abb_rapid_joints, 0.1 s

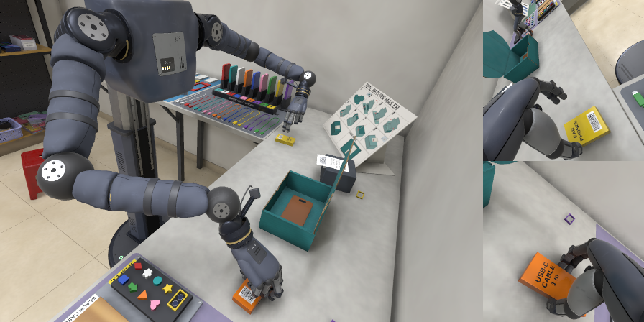R joints 38 38 -47 83 27 -56 41, 635 -268 866, 5 0 -100, 100 -6 5, 46, tips 15 10 124, 23 71 125, 6 70 125, -10 40 64, -21 40 58. L joints 4 73 -14 88 114 -76 -88, 402 430 933, 1 -5 -100, -14 99 -5, 74, tips 15 -2 124, 24 -91 126, 6 -91 125, -10 -40 66, -22 -39 59. Torso joints 777. Base. Camera 709 -592 1414, -38 74 -56, 85 52 12
T_ROB_R: MoveAbsJ [37.5,38.4,-47.1,83.3,26.6,-56.3,41.1], vmax, fine, tool0;
T_ROB_R: g_MoveTo 46.1;
T_ROB_R: Set_thumb [15.1,9.5,124.4];
T_ROB_R: Set_index [23.3,70.7,124.9];
T_ROB_R: Set_middle [6.1,70.5,125.0];
T_ROB_R: Set_ring [-10.3,40.0,63.6];
T_ROB_R: Set_little [-21.1,39.6,57.6];
T_ROB_L: MoveAbsJ [4.3,73.4,-14.2,88.4,114.2,-75.8,-88.0], vmax, fine, tool0;
T_ROB_L: g_MoveTo 74.1;
T_ROB_L: Set_thumb [15.0,-2.2,124.3];
T_ROB_L: Set_index [23.8,-91.3,125.7];
T_ROB_L: Set_middle [6.0,-91.3,125.3];
T_ROB_L: Set_ring [-9.8,-40.1,65.8];
T_ROB_L: Set_little [-21.6,-39.2,59.4];
Set_torso [777.1];
Set_base [0.0,0.0,0.0];

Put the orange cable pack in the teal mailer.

T_ROB_R: MoveAbsJ [37.3,38.5,-47.2,83.3,26.2,-55.9,41.3], vmax, fine, tool0;
T_ROB_R: g_MoveTo 31.3;
T_ROB_R: Set_thumb [16.1,19.8,123.4];
T_ROB_R: Set_index [22.8,66.7,124.4];
T_ROB_R: Set_middle [6.1,67.5,123.9];
T_ROB_R: Set_ring [-10.3,40.0,61.1];
T_ROB_R: Set_little [-20.2,39.4,55.2];
T_ROB_L: MoveAbsJ [4.6,73.3,-14.3,88.3,114.0,-75.9,-87.9], vmax, fine, tool0;
T_ROB_L: Set_thumb [15.2,-2.3,124.0];
T_ROB_L: Set_index [23.8,-91.5,125.7];
T_ROB_L: Set_middle [6.0,-91.5,125.3];
T_ROB_L: Set_ring [-9.9,-40.4,65.4];
T_ROB_L: Set_little [-21.0,-39.1,59.1];
